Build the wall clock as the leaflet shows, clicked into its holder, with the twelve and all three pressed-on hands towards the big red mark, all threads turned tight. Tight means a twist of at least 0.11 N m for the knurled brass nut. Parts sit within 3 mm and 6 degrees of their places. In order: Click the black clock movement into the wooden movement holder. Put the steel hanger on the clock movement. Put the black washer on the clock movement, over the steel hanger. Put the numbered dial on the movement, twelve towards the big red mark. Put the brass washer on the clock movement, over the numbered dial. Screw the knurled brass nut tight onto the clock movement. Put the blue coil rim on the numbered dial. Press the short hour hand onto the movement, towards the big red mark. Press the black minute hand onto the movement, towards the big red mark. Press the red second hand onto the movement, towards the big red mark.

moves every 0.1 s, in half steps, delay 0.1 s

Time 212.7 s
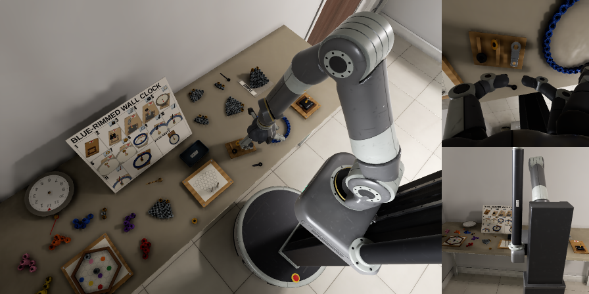C564 R550743374500600500592500540023t500476658i530625657m500522660r470625657e563580345

hold
R497518508500504502500
R492536515500508502500
R494544515500508500500
R495544507500506500500
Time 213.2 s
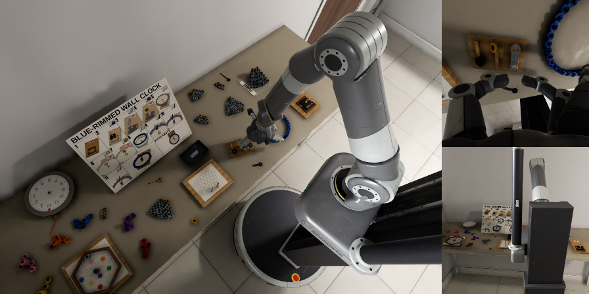C564 R549748376500600500593500537023t500476658i530625657m500522660r470625657e560585351

R500536500
R500524500
R500512500
hold
hold
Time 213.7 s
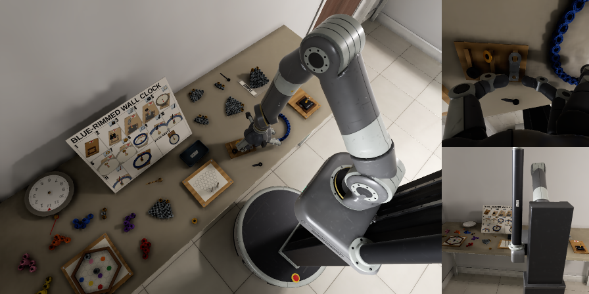C564 R549755377500600500594500535023t500476658i530625657m500522660r470625657e558590356

hold
Rt500505500m500495500
R500502500
Rt500505500m500495500
Rt500504500m500495500
Rm500495500
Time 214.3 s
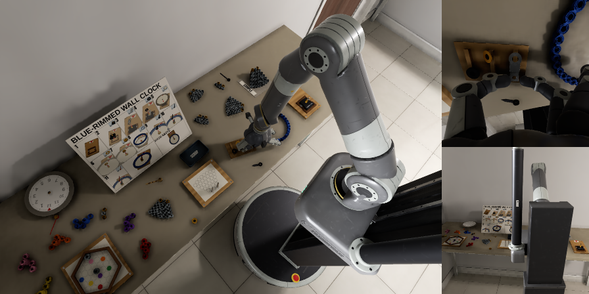C564 R549756377500600500594500535014t500480658i530625657m500517660r470625657e558590357

Rt500503500m500495500
Rt500499499m500499499
Rt500501499i500497503m500497498r500497503
Rt500501498i500493506m500496497r500493506
Rt500503499i500493506m500495498r500493506
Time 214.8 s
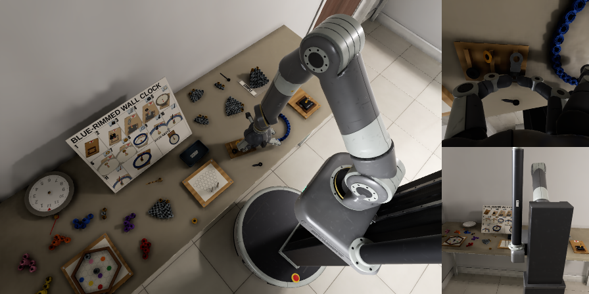C564 R549756377500600500594500535008t500482657i530622659m500513659r470622659e558590357

Ri500492506r500492506
Ri500492506r500492506
R500498500t500503499i500492506r500492506
R500490500i500492505r500492505
R502476502500502500500i500492505r500493504
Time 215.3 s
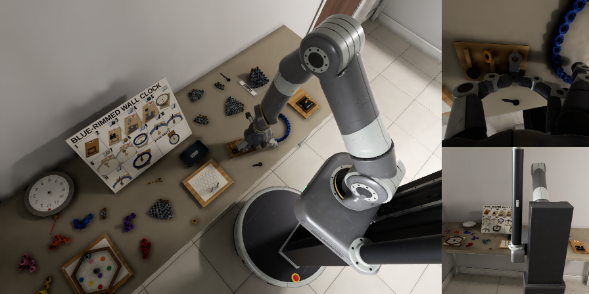C564 R549755377500600500594500535007t500482658i530611667m500512660r470611668e559589356

R509458509500512500500i500493504r500495503
R521446520500526500500i500493504r500494503
R542454543500546500500
R561470564500564500500r500495502e527486510
R566486571500572500500e522500526
